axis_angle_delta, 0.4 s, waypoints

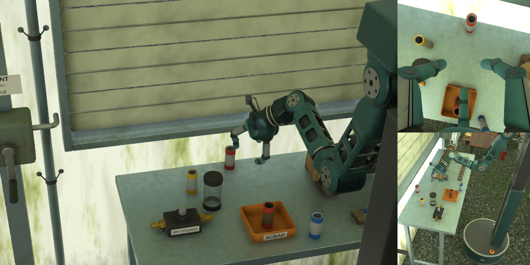R 576 112 182, 40 9 -91, -24 -95 -20, 71, tips 0 -44 152, 38 22 153, -38 22 153. Base. Camera -963 666 1254, 82 -21 -53, -23 -97 2

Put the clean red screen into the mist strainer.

position: 15.5 1.4 5.2; rotation: 0.22 -0.95 -0.21 12.1; gripper: 7.1; thumb: 0.0 0.0 0.0; index: 0.0 0.0 0.0; middle: 0.0 0.0 0.0
base: 0.0 0.0 0.0
